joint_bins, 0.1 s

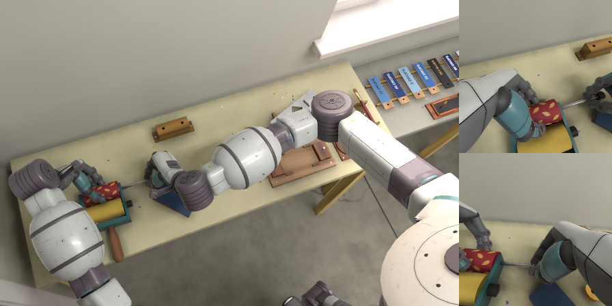R joints 86 18 -86 102 20 -86 126, 725 149 38, 25 39 -89, 85 -53 0, 0, tips 22 48 153, 26 69 155, 9 56 78. L joints 70 30 -24 67 61 -98 5, 791 285 40, -56 -23 -80, -82 33 47, 44, tips 21 -25 153, 30 -88 154, 6 -91 154. Torso joints 484. Base. Camera 312 326 1237, 24 -32 -91, -66 -74 8

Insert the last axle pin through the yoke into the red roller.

128 127 128 127 128 128 128 1 128 128 128 128 128 128 128 128 128 128 128 128 128 128 128 128 62 128 128 128 128 128 128 128 128 128 128 128 128 128
